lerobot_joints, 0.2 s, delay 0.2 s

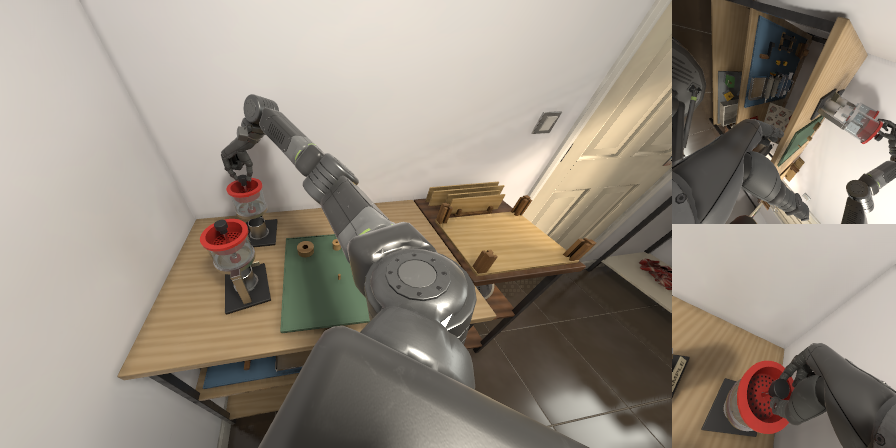R joints 78 48 -37 40 72 -81 -39, 598 -516 1124, 0 0 -100, 93 37 0, 14, tips 15 25 124, 15 66 125, 6 43 74, -10 40 66, -22 39 59. L joints -18 29 -13 115 100 -59 78, 257 47 950, -4 -91 41, -30 41 86, 96, tips 15 12 123, 21 -106 124, 4 -106 125, -13 -107 122, -28 -104 102. Torso joints 380. Base. Head -63 41. Camera 30 -77 1482, 35 -68 -65, -89 -46 0
{"right_j1.pos": 78.4, "right_j2.pos": 47.8, "right_j3.pos": -37.0, "right_j4.pos": 39.8, "right_j5.pos": 72.3, "right_j6.pos": -80.8, "right_j7.pos": -38.9, "right_grip.pos": 15, "right_thumb_x.pos": 15.1, "right_thumb_y.pos": 25.3, "right_thumb_z.pos": 124.4, "right_index_x.pos": 15.2, "right_index_y.pos": 65.6, "right_index_z.pos": 125.3, "right_middle_x.pos": 6.3, "right_middle_y.pos": 43.5, "right_middle_z.pos": 74.0, "right_ring_x.pos": -9.9, "right_ring_y.pos": 39.9, "right_ring_z.pos": 65.8, "right_little_x.pos": -21.7, "right_little_y.pos": 39.1, "right_little_z.pos": 59.1, "left_j1.pos": -18.1, "left_j2.pos": 28.6, "left_j3.pos": -13.4, "left_j4.pos": 114.9, "left_j5.pos": 99.8, "left_j6.pos": -59.1, "left_j7.pos": 77.9, "left_grip.pos": 100, "left_thumb_x.pos": 15.0, "left_thumb_y.pos": 12.0, "left_thumb_z.pos": 123.1, "left_index_x.pos": 21.1, "left_index_y.pos": -105.6, "left_index_z.pos": 124.2, "left_middle_x.pos": 4.0, "left_middle_y.pos": -106.2, "left_middle_z.pos": 125.3, "left_ring_x.pos": -12.6, "left_ring_y.pos": -106.9, "left_ring_z.pos": 121.5, "left_little_x.pos": -28.1, "left_little_y.pos": -104.4, "left_little_z.pos": 102.2, "t1.pos": 380.5, "forward.pos": 0.0, "left.pos": 0.0, "turn_left.pos": 0.0, "pan.pos": -62.9, "tilt.pos": 40.5}

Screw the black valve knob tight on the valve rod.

{"right_j1.pos": 73.0, "right_j2.pos": 52.5, "right_j3.pos": -40.8, "right_j4.pos": 53.7, "right_j5.pos": 67.2, "right_j6.pos": -74.6, "right_j7.pos": -13.2, "right_grip.pos": 0, "right_thumb_x.pos": 17.7, "right_thumb_y.pos": 52.9, "right_thumb_z.pos": 114.8, "right_index_x.pos": 19.7, "right_index_y.pos": 39.5, "right_index_z.pos": 114.8, "right_middle_x.pos": 6.4, "right_middle_y.pos": 43.6, "right_middle_z.pos": 68.8, "right_ring_x.pos": -9.8, "right_ring_y.pos": 40.2, "right_ring_z.pos": 60.8, "right_little_x.pos": -20.5, "right_little_y.pos": 40.1, "right_little_z.pos": 55.9, "left_j1.pos": -18.0, "left_j2.pos": 28.6, "left_j3.pos": -13.5, "left_j4.pos": 115.2, "left_j5.pos": 99.7, "left_j6.pos": -59.0, "left_j7.pos": 78.3, "left_grip.pos": 100, "left_thumb_x.pos": 15.0, "left_thumb_y.pos": 11.9, "left_thumb_z.pos": 123.1, "left_index_x.pos": 21.1, "left_index_y.pos": -105.6, "left_index_z.pos": 124.2, "left_middle_x.pos": 4.0, "left_middle_y.pos": -106.2, "left_middle_z.pos": 125.3, "left_ring_x.pos": -12.6, "left_ring_y.pos": -106.9, "left_ring_z.pos": 121.5, "left_little_x.pos": -28.2, "left_little_y.pos": -104.3, "left_little_z.pos": 102.2, "t1.pos": 378.8, "forward.pos": 0.0, "left.pos": 0.0, "turn_left.pos": 0.0, "pan.pos": -62.8, "tilt.pos": 40.5}
